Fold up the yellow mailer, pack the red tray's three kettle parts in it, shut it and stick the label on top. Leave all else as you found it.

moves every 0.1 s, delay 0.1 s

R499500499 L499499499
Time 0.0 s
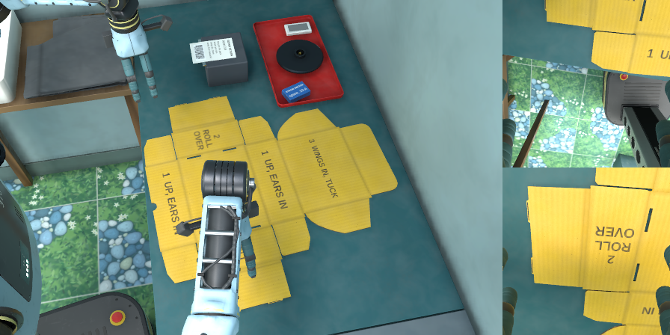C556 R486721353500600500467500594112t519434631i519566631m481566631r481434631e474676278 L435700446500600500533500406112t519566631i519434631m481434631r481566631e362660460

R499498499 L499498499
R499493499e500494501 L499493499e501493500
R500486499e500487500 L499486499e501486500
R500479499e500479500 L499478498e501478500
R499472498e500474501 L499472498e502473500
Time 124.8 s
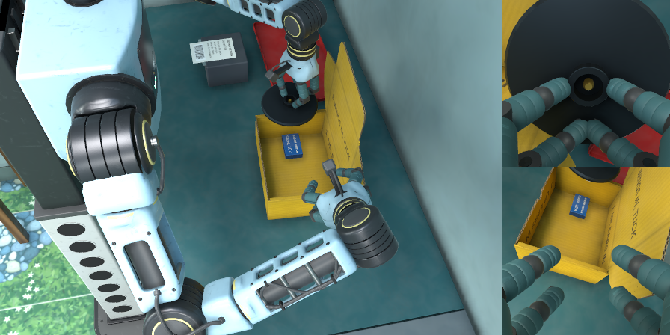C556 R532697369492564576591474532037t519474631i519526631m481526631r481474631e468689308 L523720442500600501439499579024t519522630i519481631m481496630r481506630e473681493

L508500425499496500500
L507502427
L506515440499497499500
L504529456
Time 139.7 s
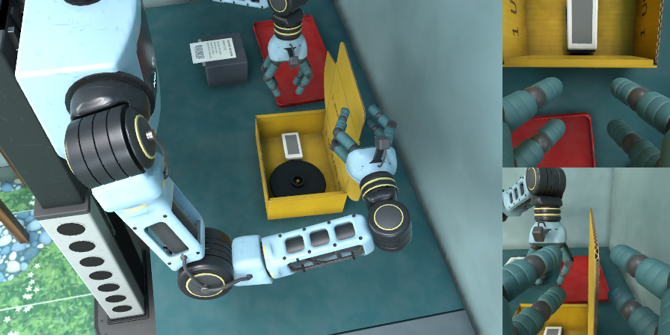C556 R545681396489500599599499511035t519475631i519526632m481525632r481475631e477696332 L517718453502598480401500490035t519525631i519475631m481475631r481525631e455683506

hold
hold
hold
L499500500
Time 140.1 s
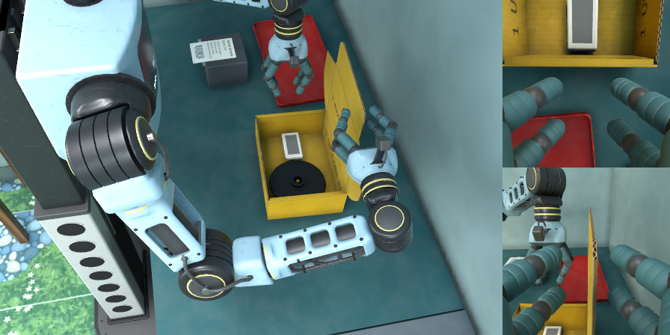C556 R546681396489500599599499511035t519475631i519526632m481525632r481475631e477696332 L517718453502598480401500490035t519525631i519475631m481475631r481525631e455683506

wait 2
Rt500505500i500494500m500494500r500505500
hold
Rt500505500i500494500m500494500r500505500
Rt500505500i500494500m500494500r500505500 L499500500
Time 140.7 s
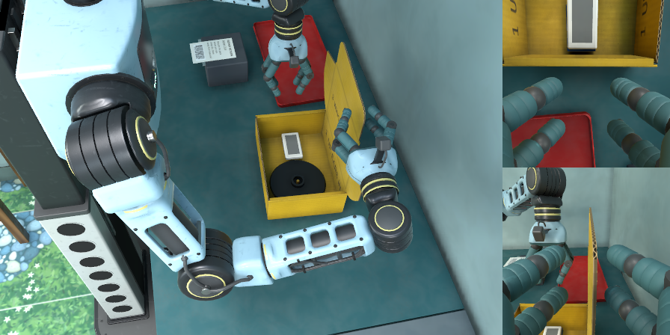C556 R546681396489500599599499511026t519479631i519521632m481521632r481479631e477696332 L517718453502598480401500490035t519525631i519475631m481475631r481525631e455683506

Rt500505500i500494500m500494500r500505500
Rt500505500i500494500m500494500r500505500
Rt500505500i500494500m500494500r500505500
Rt500505500i500494500m500494500r500505500
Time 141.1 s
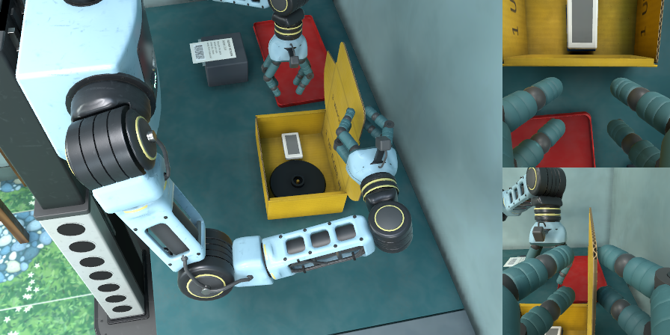C556 R546681396489500599599499511014t519485631i519515632m481514632r481484631e477696332 L517718453502598480401500490035t519525631i519475631m481475631r481525631e455683506

Rt500505500i500494499m500494499r500505500
Rt500505500i500494499m500493499r500505500
Rt500505500i500494500m500494500r500505500
Rt500505500i500495500m500499500r500505500
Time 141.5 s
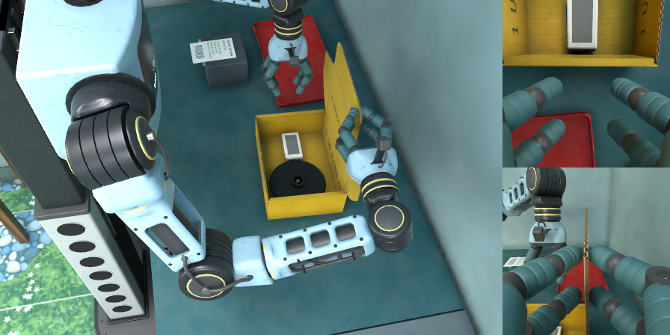C556 R546681396489500599599499511001t519491631i519508631m481508631r481490631e477696332 L517718453502598480401500490035t519525631i519475631m481475631r481525631e455683506

R497500499501500496500t500500499i500501500r500505500 L499498503496500499500
R494500499501500488500t500508495i500487493m500486493r500512494 L501496507488499498500
R491500499502500481500t500516491i500475484m500473484r500522486 L502494512481498497500
R489501499503500476500t500521488i500467477m500467477r500530479 L503493515477497496500
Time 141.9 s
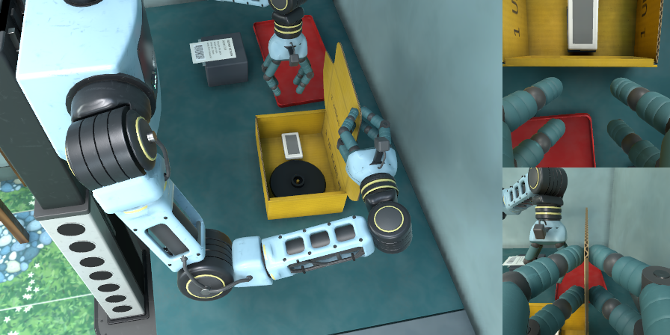C556 R545681396489500599599493511000t519493630i519507631m481507631r481493631e476696332 L518718454503596473401500489035t519525631i519475631m481475631r481525631e451683508

R489502498503500474500m500469479 L504492516476497496500
R489502498503500474500t500519489r500531479 L505491515476497496500
R490503498503500474500t500518490i500469479m500471480 L505491516476497496500
R490504498503500474500 L505492515475497495500
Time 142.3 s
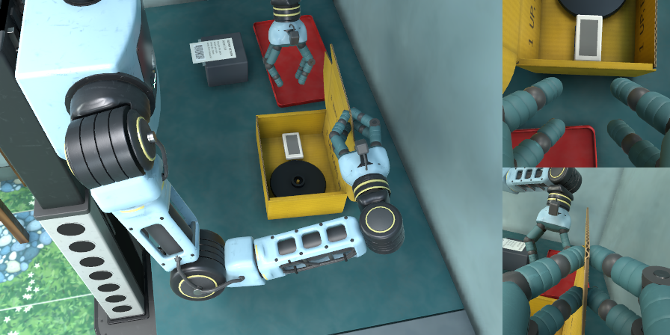C556 R541682395490500599594466510000t519494630i519507631m481505630r481492631e472698333 L519715458507586450401501486035t519525631i519475631m481475631r481525631e443682511

R491505498504500473500 L506492515475497495500
R491506498504500473500e492504506 L506493515475497495500
R492507498503500473500e492504507 L508493515476497495500
R492508498503500473500 L510494514476496495500
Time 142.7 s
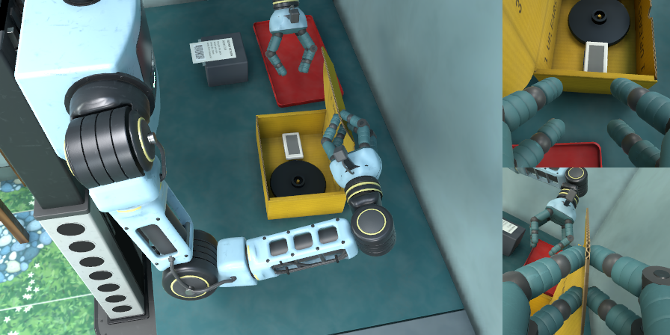C556 R539683395490500599581441508000t519494630i519507631m481505630r481492631e469699334 L521712463513569429401501483035t519525631i519475631m481475631r481525631e438684511

R493509498503500473500 L512495512476496494500
R493510498503499473500 L515496511476496494500
R494510499503499473500 L517497509476496494500
R494511499503500473500 L519497509476495493500
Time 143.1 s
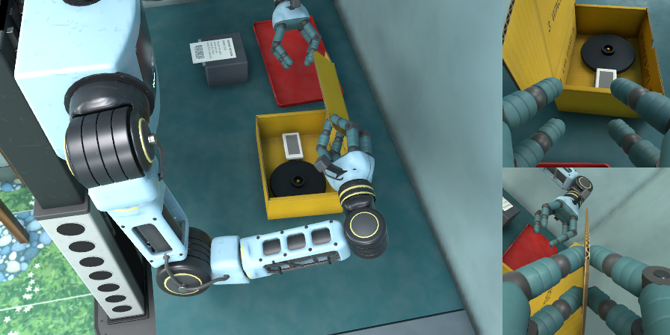C556 R536685395490500599560421506000t519494630i519507631m481505630r481492631e467700335 L525710466519547414402501479035t519525631i519475631m481475631r481525631e439687506

R495511499503500473500 L519497508476495493500
R496511499503500473500 L519498509477495493500
R496511499503500473500 L520498508477495493500
R497512499503500473500 L520498508477495493500
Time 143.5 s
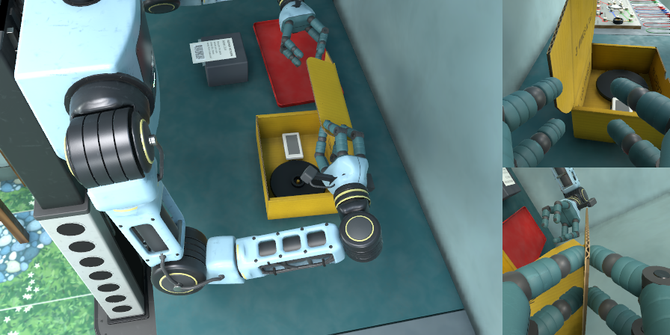C556 R535688395490500599535406503000t519494630i519507631m481505631r481492631e465700336 L532709469526521406403502474035t519525631i519475631m481475631r481525631e445690501

R498512499503500474500t500517491i500468478r500531478 L517498506480496494500
R498512499503500474500 L511498504
R499512499503500474500 L505499501
R499512499503500473500 L501499500498499500500
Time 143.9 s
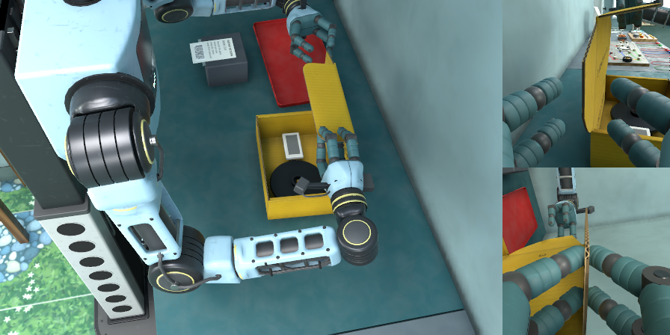C556 R534692395490500599507400500000t519494630i519507631m481505631r481493631e464701337 L537708471530501405405501470035t519525631i519475631m481475631r481525631e451691497

R500511499503500473500
R501511499503500473500i500467477
R502510499502500477500
R502508499502500481500
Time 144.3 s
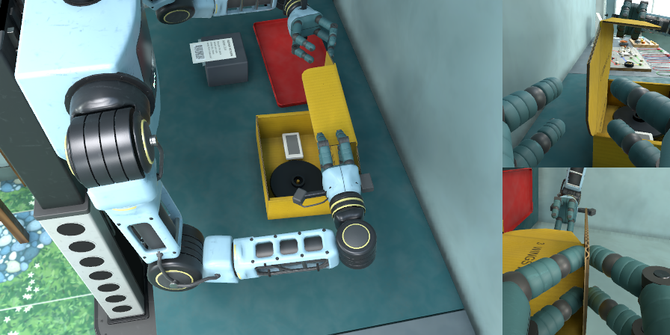C556 R534695395490499599478403497000t519494630i519507631m481505631r481493631e464701338 L537708471531500405405501469035t519525631i519475631m481475631r481525631e451691497

R501504499500500492500
R499499499499500504500
R498494499498500515500
R498492499497500522500
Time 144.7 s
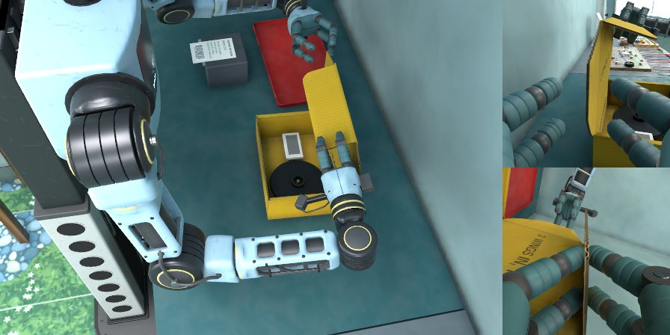C556 R535696395490500599470405497000t519494630i519507631m481505631r481493631e464701338 L537708471531500405405501469035t519525631i519475631m481475631r481525631e451691497

R498490499497500525500
R498490499497500526500
R499492499497500522500
R499495499498500515500
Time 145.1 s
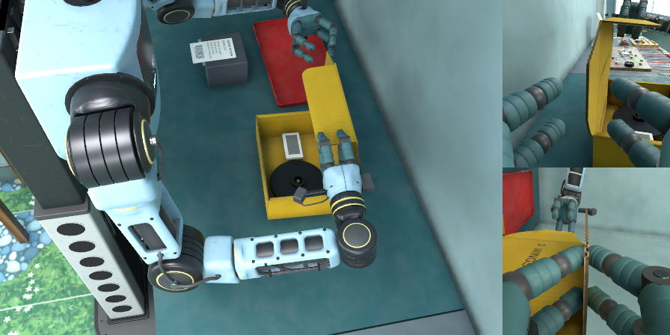C556 R534693395490500599495400500000t519494630i519507631m481505631r481493631e464701337 L537708471531500405405501469035t519525631i519475631m481475631r481525631e450691497

R499497499
hold
hold
hold
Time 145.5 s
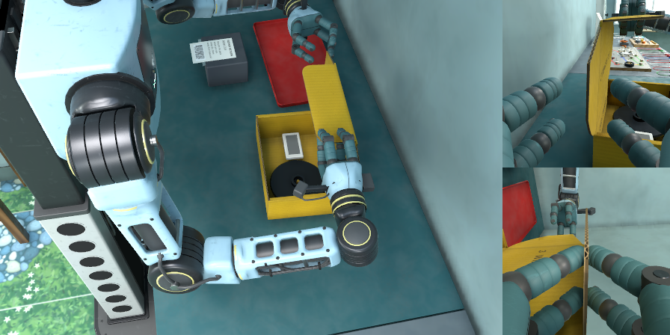C556 R534692395490500599504400501000t519494630i519506631m481505631r481493630e464701337 L537708471531500405405501469035t519525631i519475631m481475631r481525631e450691497

hold
hold
hold
L500499498
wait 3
